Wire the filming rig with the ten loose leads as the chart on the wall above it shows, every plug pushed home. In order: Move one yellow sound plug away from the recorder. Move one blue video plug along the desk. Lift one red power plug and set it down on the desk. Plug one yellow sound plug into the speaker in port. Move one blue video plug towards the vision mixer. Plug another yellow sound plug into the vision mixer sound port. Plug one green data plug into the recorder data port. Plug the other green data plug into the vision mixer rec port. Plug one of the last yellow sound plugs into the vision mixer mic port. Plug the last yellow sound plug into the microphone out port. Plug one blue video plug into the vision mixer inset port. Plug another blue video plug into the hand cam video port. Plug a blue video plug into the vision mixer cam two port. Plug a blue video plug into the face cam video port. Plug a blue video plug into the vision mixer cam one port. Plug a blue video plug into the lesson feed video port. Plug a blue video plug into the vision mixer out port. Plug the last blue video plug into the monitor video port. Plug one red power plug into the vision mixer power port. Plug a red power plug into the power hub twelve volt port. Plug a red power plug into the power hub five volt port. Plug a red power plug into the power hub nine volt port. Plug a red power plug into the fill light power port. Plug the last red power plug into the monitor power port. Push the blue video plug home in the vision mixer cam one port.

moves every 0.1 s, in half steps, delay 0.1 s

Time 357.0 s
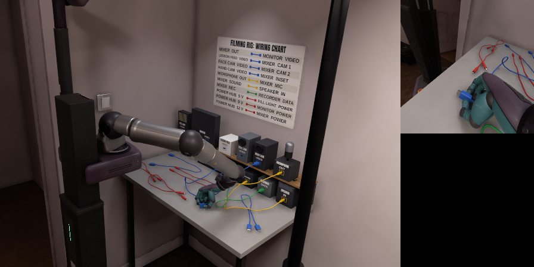C520 R510717588476591467420500560000t519533607i519553609m506544569r490540562l479539556e493619546

Rt502525481m500500497r500501497l500500498
hold
Rm500500497r500501498l500501498
hold
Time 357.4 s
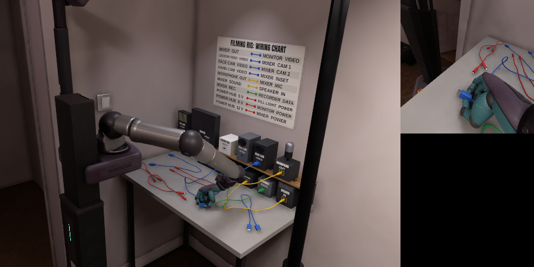C520 R510717588475591468420500560000t519534607i519553609m507544565r490541558l479540553e493619546

hold
Rm500501499r500501499l502498502
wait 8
R494496501
R491490502
R484480508
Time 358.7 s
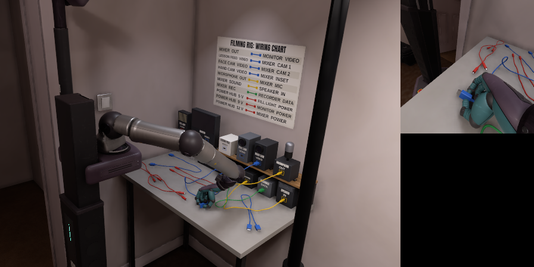C520 R510717588475591468420500560000t519534607i519553609m507545563r490542557l480539554e493619546

R474474516
R463478524
R456490531
R458504529
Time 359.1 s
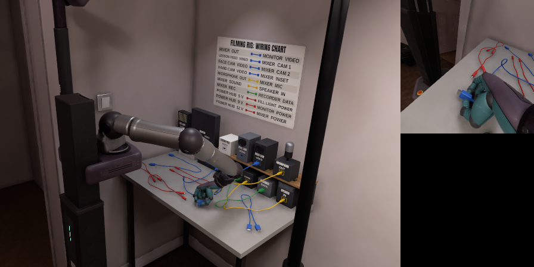C520 R507714590475591467420500560000t519534607i519553609m507545563r490542557l480539554e493616545

R466516523
R476518513
R488518507
R493510503
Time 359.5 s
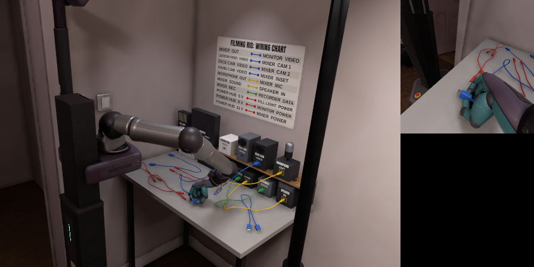C520 R501716594475591467420500560000t519534607i519554609m507545563r490542557l480539554e493616545

hold
hold
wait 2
Rt501519487i505476481l500500501
Rt501507496i502490495
